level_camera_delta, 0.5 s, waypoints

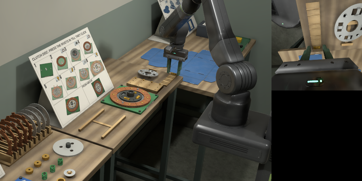R 253 912 2038, 0 100 0, -90 0 43, 42. Base. Camera 939, 3 45 89, 100 -7 0

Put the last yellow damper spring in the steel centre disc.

R500500500500500500460 B500500500
